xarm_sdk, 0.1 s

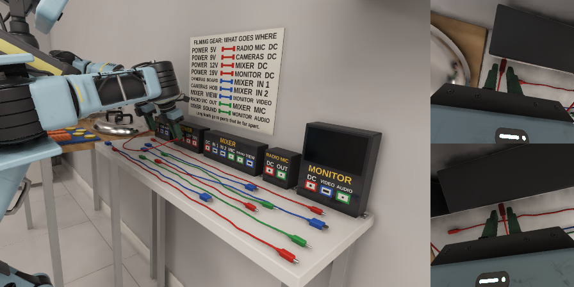R 628 79 54, 37 0 -93, 1 -100 0, 21. L 626 289 52, 37 0 -93, 1 -100 0, 20. Base. Camera 29 -825 309, 65 72 -25, 75 -66 5
right.set_servo_cartesian([627.8, 78.6, 54.4, 179.8, -21.6, 0.4])
right.set_gripper_position(160)
left.set_servo_cartesian([625.9, 288.8, 52.0, -180.0, -21.7, 0.3])
left.set_gripper_position(153)
base.move(0.0, 0.0, 0.0)

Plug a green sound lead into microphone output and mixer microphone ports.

right.set_servo_cartesian([628.8, 78.2, 56.3, 179.9, -21.8, 0.4])
left.set_servo_cartesian([626.5, 288.7, 54.0, -180.0, -22.1, 0.3])
left.set_gripper_position(199)
